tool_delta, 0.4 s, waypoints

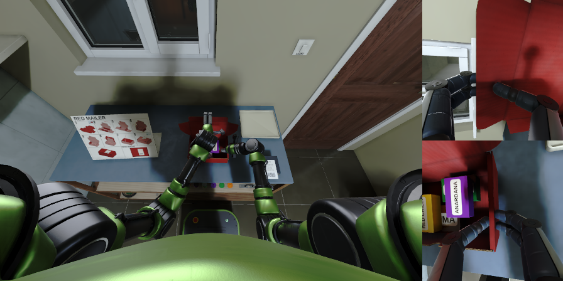R 103 838 408, -16 92 34, 99 16 3, 5, tips 0 -12 144, 12 11 145, -12 11 145. L -16 644 517, 2 17 99, 0 99 -17, 9, tips 0 9 123, 12 -16 131, -12 -17 131. Base. Camera 911, 0 87 50, 100 0 0

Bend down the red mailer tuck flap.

R499501502500500500495t500512495i500492497m500492497 L500504501532501500491t500494499i500512494m500512494 B500500500
